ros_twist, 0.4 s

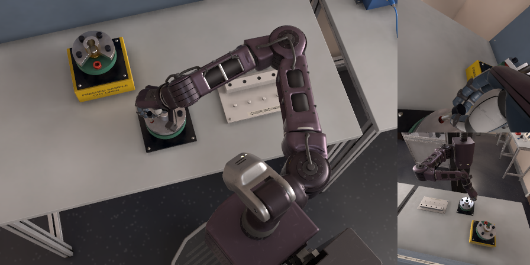R 467 -23 989, 0 0 -100, 84 54 0, 9, tips 12 29 104, 21 50 105, 5 50 105, -9 36 47, -18 35 43. Base. Camera -19 200 2195, 28 -23 -93, -62 -78 0

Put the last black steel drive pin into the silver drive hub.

twist: {linear: {x: -0.001, y: -0.003, z: -0.030}, angular: {x: 0.01, y: -0.04, z: 0.00}}
gripper: {position: 0.000}
thumb: {thumb_x: 0.000, thumb_y: 0.000, thumb_z: 0.000}
index: {index_x: 0.000, index_y: 0.000, index_z: 0.000}
middle: {middle_x: 0.000, middle_y: 0.000, middle_z: 0.000}
ring: {ring_x: 0.000, ring_y: 0.000, ring_z: 0.000}
little: {little_x: 0.000, little_y: 0.000, little_z: 0.000}
cmd_vel: {linear: {x: 0.000, y: 0.000}, angular: {z: 0.000}}
